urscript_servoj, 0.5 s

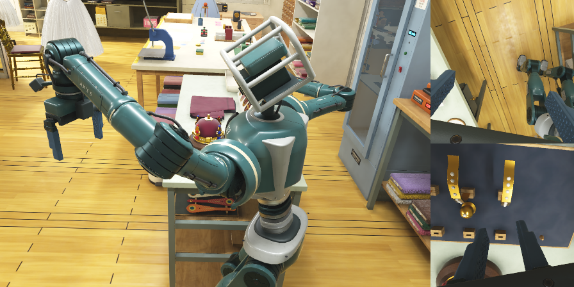R joints 84 125 -83 119 97 -88 127, 196 -533 163, 5 5 -100, -73 68 0, 34. L joints 4 127 20 88 129 -111 11, 328 434 457, 0 0 -100, 0 -100 0, 110. Torso joints 424. Base. Camera -283 924 870, 40 -78 -48, -87 -48 5
servoj([1.4708, 2.1811, -1.4494, 2.0808, 1.6935, -1.5363, 2.2203]) # right
rq_move(176) # right
servoj([0.0696, 2.2232, 0.3558, 1.5294, 2.2600, -1.9447, 0.1948]) # left
rq_move(0) # left
set_torso([0.424])
set_base([0.000, 0.000, 0.0000])

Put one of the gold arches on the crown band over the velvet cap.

servoj([1.4552, 2.2695, -1.5578, 2.1042, 1.6462, -1.4053, 2.4541]) # right
set_base([0.000, 0.000, -0.0002])
